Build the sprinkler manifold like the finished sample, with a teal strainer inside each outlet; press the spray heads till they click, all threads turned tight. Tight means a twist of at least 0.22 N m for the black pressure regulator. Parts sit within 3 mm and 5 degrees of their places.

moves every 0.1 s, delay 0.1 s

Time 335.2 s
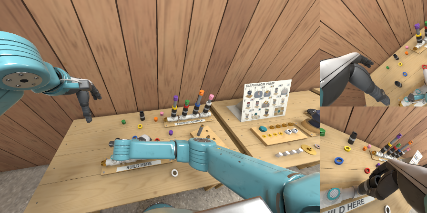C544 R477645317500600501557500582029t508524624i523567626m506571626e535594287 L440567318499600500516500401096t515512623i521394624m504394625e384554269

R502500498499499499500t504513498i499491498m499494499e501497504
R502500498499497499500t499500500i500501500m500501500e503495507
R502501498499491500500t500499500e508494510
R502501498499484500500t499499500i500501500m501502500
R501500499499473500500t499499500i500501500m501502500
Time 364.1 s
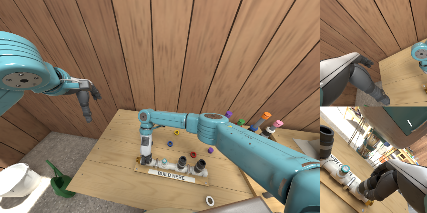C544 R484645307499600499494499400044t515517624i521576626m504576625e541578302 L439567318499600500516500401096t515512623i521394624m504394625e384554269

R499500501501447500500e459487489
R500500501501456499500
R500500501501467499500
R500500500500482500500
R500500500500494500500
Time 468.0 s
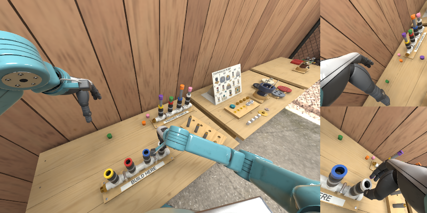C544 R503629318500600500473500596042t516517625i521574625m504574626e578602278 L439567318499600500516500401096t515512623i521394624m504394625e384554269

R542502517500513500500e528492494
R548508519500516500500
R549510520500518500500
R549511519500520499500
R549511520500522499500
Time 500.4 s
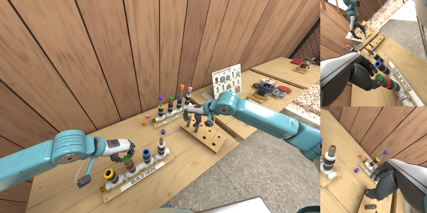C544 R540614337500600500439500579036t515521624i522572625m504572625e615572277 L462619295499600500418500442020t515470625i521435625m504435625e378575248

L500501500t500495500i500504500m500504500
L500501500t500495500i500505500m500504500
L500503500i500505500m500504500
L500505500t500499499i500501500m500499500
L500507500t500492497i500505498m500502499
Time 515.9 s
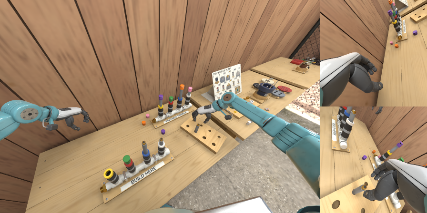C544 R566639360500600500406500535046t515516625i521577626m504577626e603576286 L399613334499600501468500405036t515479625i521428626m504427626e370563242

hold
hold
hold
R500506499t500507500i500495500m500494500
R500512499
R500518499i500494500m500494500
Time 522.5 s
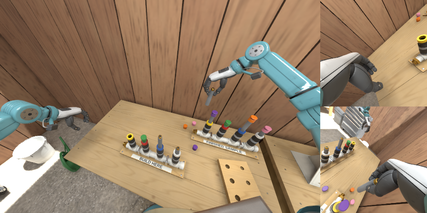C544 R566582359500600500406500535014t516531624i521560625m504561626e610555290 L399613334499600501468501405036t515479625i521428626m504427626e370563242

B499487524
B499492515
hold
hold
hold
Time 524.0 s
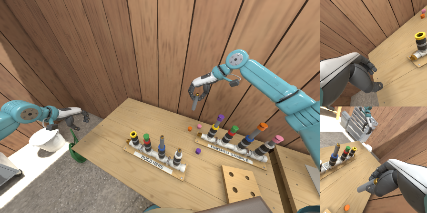C544 R543587354500600500406500535014t516531624i521560625m504561626e606560292 L399613334499600501468500405036t515479625i521428626m504427626e370563242

R447511486e479507513
R447511486
R446511486
R446512485
R447512485
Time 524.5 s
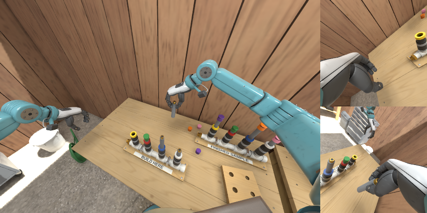C544 R514593346500600500406500535014t516531624i521560625m504561626e593565300 L399613334499600501468500405036t515479625i521428626m504427626e370563242

R447512485
R446511486
R446511486
R447511486t502509498i499494498m500496498
R448512485t502510498i499493498m500495498e458503505
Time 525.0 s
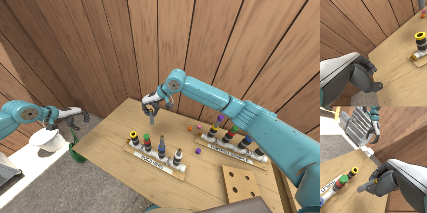C544 R485600339500600500406500535014t516531624i521560625m504561626e573569306 L399613334499600501468500405036t515479625i521428626m504427626e370563242

R451514486t502510497
R457516489t501510497
R472516493
R488514497t500510497
R498509499t500509498i500494498m500497499
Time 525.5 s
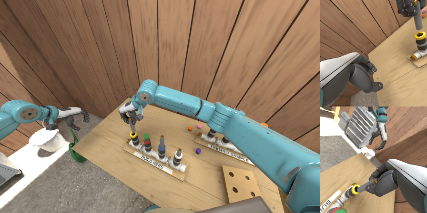C544 R462607333500600500406500535013t517531624i521560626m504560625e554572307 L399613334499600501468500405036t515479625i521428626m504427626e370563242

Rt500507498i500495498
hold
R500500500
hold
hold
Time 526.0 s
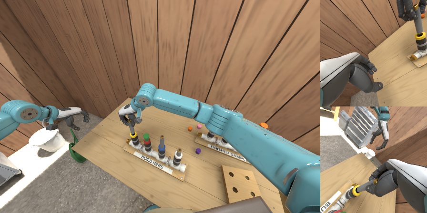C544 R461610332500600500406500535014t517531624i521559625m504560626e553573306 L399613334499600501468500405036t515479625i521428626m504427626e370563242

hold
R499504500501501499500
R498509500502501499500
R498508499502500499500
R499504500
R500503500
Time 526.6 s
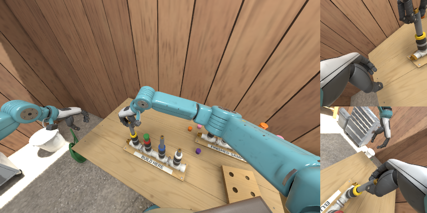C544 R461612332501600502406500535014t517531624i521559625m504560626e552574305 L399613334499600501468500405036t515479625i521428626m504427626e370563242

R500505500
R500505500t499508498
R500503500
hold
hold
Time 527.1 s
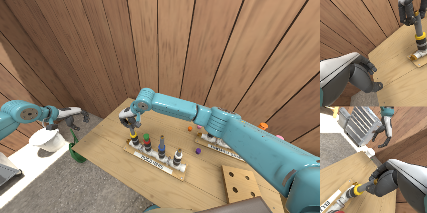C544 R461614333501600502406500535014t516531624i521559625m504560626e552575305 L399613334499600501468500405036t515479625i521428626m504427626e370563242

hold
R501503500
R501506501
R501507501
R500506500
R500508500
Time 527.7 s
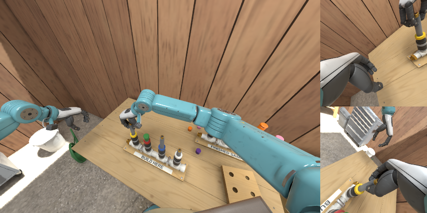C544 R461616333501600502406500535014t516531624i521559625m504560626e552576305 L399613334499600501468500405036t515479625i521428626m504427626e370563242

R500509500
R500510500
R500510500
R500507500
R499504500
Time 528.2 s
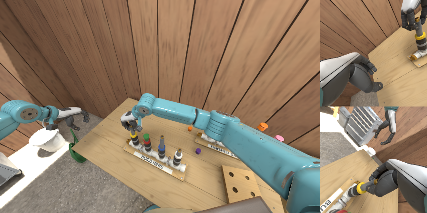C544 R461621333501600502406500535014t516531624i521559625m504560626e552578304 L399613334499600501468500405036t515479625i521428626m504427626e370563242

hold
R500500500
hold
hold
R500500500500501500500t500506499i499497499m500497499
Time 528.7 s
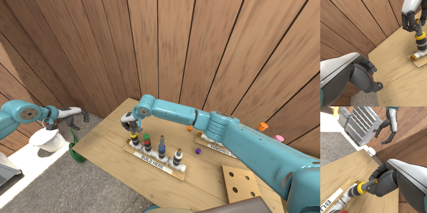C544 R461622333501600502406500535014t516531624i521559625m504560626e552578303 L399613334499600501468500405036t515479625i521428626m504427626e370563242

R500500500500502500500t500502500i500499500m500499500
R500500500500502500500t500499500i500501500m500501500
R500499500500502500500i500501500m500501500
R500494500t500498500i500502500m500502500
R500487500500501500500t500498500i500503500m500503500
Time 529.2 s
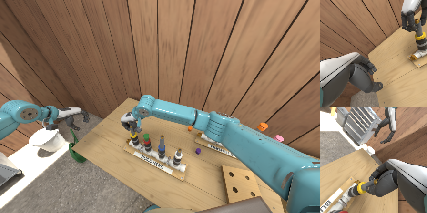C544 R461622333501600502407500538017t516529625i521561625m504561626e552579303 L399613334499600501468500405036t515479625i521428626m504427626e370563242

R500474500t500495500i500506500m500507500
R502465500500501500500t500490500i500511500m500512500
R512466499500504500500t500486499i500515500m500515499
R524474498500508500500i500513500m500512499e522489505
R538488497500512500500t500494500
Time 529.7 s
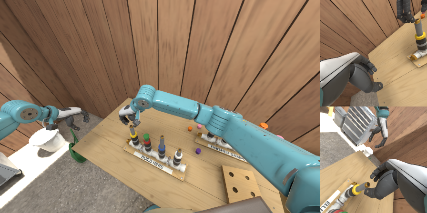C544 R463609333501600502409500541039t515519625i521572625m504574626e554573306 L399613334499600501468500405036t515479625i521428626m504427626e370563242

R548500496499514500500
R553510496499516500500
R553513496500518500500
R553514496500520500500
R552514496499521500500
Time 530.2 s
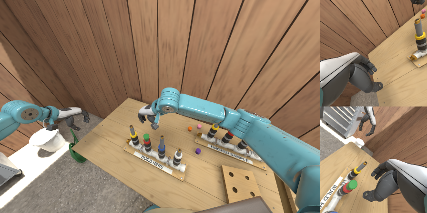C544 R487609330501600502423499564052t515513625i521580625m504580625e576577302 L399613334499600501468500405036t515479625i521428626m504427626e370563242

R552515496499522499500
R552515496499523499500e537502479
R552516496500523500500e536500477
R552517496500523500500e534500475
R551519496500524500500e531499474
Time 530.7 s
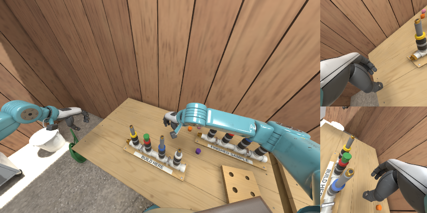C544 R516617328501600501456500590052t515513625i521580625m504580625e597579290 L399613334499600501468500405036t515479625i521428626m504427626e370563242

R550521496500523500500
R548524497500523500500
R547527497499522500500
R544531497500521499500
R541536497500520499500
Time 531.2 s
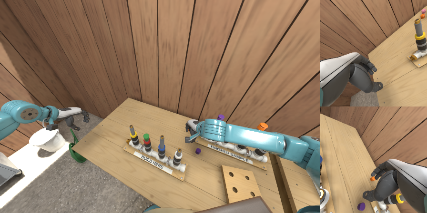C544 R542629325500600500497500600052t515513625i521580625m504580625e612578275 L399613334499600501468500405036t515479625i521428626m504427626e370563242

R535541497500518500500
R529545498500516500500
R520546498500514500500e495514493
R512543499500511500500e491516496
R506532500500507500500e491514498
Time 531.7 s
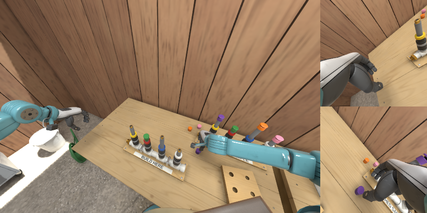C544 R559651324500600500529500596052t515513625i521580625m504580625e615582267 L399613334499600501468500405036t515479625i521428626m504427626e370563242

R502520500500504500500
R500509499
hold
R500500500
hold
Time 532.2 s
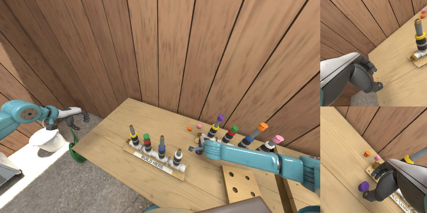C544 R561660324500600500536500593052t515513625i521580625m504580625e612586266 L399613334499600501468500405036t515479625i521428626m504427626e370563242

hold
R500505501t500508500i500495500m501495500
R500510501
R500516500i500495500m500495500
R500519500501500500500t500505500i500495500m500495500
R499517500t500504500i500495500m500496500
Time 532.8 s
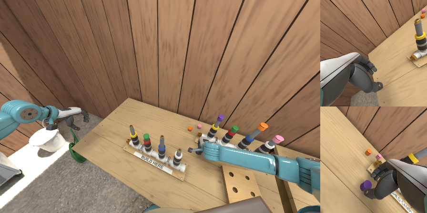C544 R561665324500600500536500593039t515521625i521575625m504575625e611588266 L399613334499600501468500405036t515479625i521428626m504427626e370563242

R500511500t500504500i500495500m500495500
R500505500t500505500i500495500m500496500
Rt500505500i500495500m500496500
Rt500505500i500495500m500496500
Rt499500500i499500500m500496500
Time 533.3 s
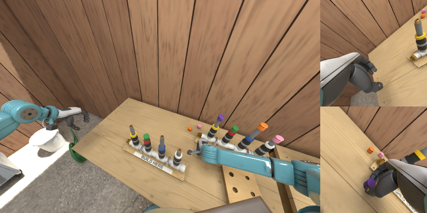C544 R561670324500600501536499593026t516527625i521568626m504568625e609590265 L399613334499600501468500405036t515479625i521428626m504427626e370563242

Rm500495500
Rt500505499i500496499m500500499
Rt501513497i500492498m500499499
Rt501515496i500491498
Rm500497499
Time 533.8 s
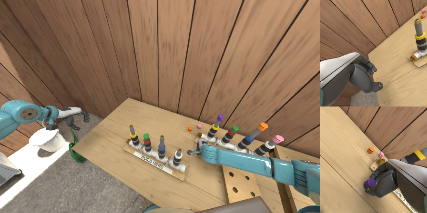C544 R561670324500600501536499593023t515529625i521566625m504567625e609590265 L399613334499600501468500405036t515479625i521428626m504427626e370563242

Rt501511497
R500499501m500496499
R500493501
R499485500500499500500
R497471500500498500500
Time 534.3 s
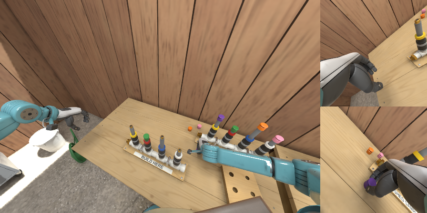C544 R561667324500600501535499594022t515530624i521566625m504567625e609590265 L399613334499600501468500405036t515479625i521428626m504427626e370563242

R495458500500496500500e512481506
R489450501500494500500i500491498e510479509
R483448502499493500500t501512497i500490498e505484511
R476450502499492500500t502514496i499489497m500495498e499491514
R470453502499491500500t502515496e492496518
